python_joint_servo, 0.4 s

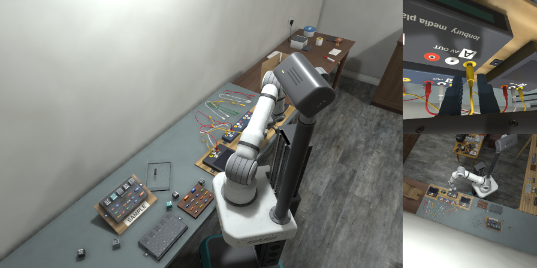R joints 128 52 103 48 54 -150, -132 -459 98, 61 -19 -77, 30 95 0, 18. Torso joints 599. Base. Camera 314 731 1279, -9 -73 -68, -99 16 -4
arm.servo_j([2.238, 0.902, 1.795, 0.839, 0.935, -2.615])
arm.gripper.move(0.018)
torso.move(0.599)
base.move(0.000, 0.000, 0.000)

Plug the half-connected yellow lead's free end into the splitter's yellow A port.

arm.servo_j([2.195, 0.759, 1.818, 0.703, 0.891, -2.593])
